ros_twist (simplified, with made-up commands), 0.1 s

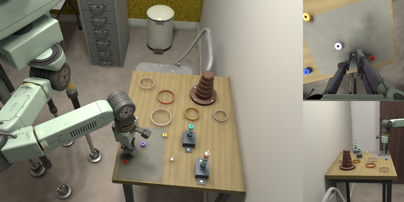R 589 -16 19, 7 2 -100, 22 -98 0, 15. Base. Camera 911 -391 875, -34 54 -77, 84 54 1

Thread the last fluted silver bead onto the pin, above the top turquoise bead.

twist: {linear: {x: 0.026, y: 0.025, z: 0.071}, angular: {x: 0.00, y: 0.00, z: 0.00}}
gripper: {position: 0.012}
cmd_vel: {linear: {x: 0.000, y: 0.000}, angular: {z: 0.00}}
